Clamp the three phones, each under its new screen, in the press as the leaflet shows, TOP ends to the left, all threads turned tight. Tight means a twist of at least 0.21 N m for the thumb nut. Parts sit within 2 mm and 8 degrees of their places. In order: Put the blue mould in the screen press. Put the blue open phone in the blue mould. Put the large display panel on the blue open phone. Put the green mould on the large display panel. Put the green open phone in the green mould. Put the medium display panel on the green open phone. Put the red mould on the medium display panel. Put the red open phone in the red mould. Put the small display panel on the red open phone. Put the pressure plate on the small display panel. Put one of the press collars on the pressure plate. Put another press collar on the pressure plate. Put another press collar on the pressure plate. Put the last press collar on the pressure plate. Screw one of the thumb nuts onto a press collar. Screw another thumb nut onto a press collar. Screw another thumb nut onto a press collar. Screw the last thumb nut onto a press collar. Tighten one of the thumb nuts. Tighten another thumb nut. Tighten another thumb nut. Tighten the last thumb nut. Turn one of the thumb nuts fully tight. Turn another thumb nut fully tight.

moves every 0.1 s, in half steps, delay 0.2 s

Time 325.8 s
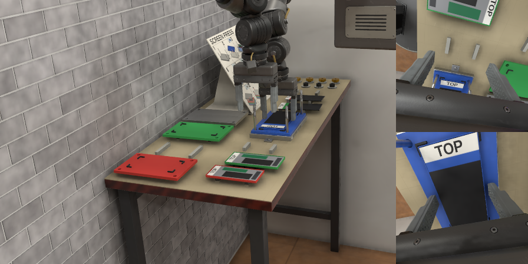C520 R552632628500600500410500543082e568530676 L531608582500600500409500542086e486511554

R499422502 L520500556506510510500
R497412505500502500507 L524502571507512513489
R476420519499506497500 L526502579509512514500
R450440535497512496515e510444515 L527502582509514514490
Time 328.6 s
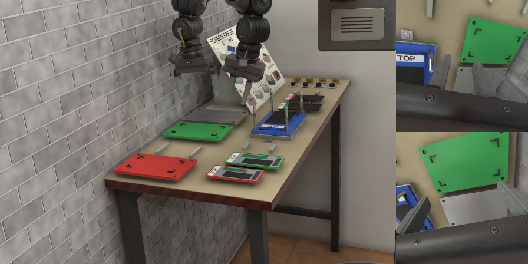C520 R492609630507600497410508543110e529513668 L519609612474596513414471542036e495508577

hold
hold
hold
hold
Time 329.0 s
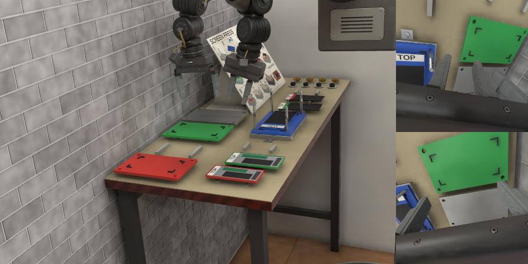C520 R491610631507600496410508543110e530513668 L519609612474596513414471542036e495508578

hold
R485522503 L484522505
R473546508 L469546511
R461564514 L459564514
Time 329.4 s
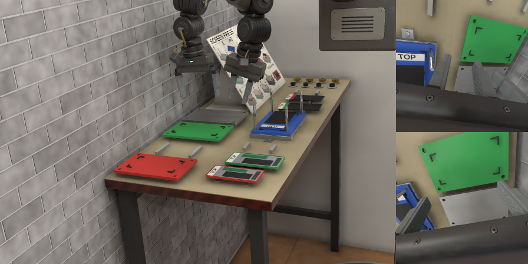C520 R492609631507600496410508543110e530513668 L519609612473596513414471542036e495508578

R456568515 L453568516
R458566512 L454566514500498500500
R466554509 L465552511
R481530506 L481530506
